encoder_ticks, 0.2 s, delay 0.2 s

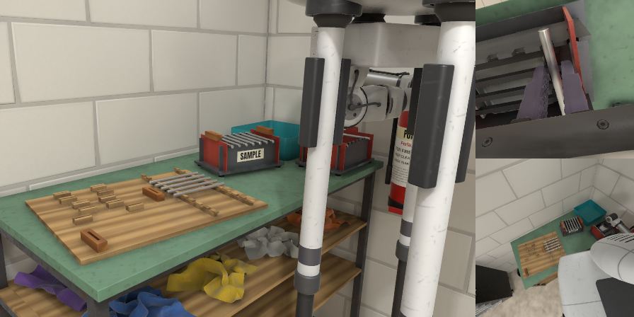R joints 103 92 -84 121 95 -94 -2, 547 -279 110, 1 0 -100, -35 94 0, 16. Torso joints 688. Base. Camera -523 687 413, 85 -46 -26, -47 -88 2
3219,3091,1095,3425,3124,977,2027,16,688,0,0,2048

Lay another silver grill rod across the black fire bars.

3187,3147,1179,3414,3214,933,2027,26,684,0,0,2048
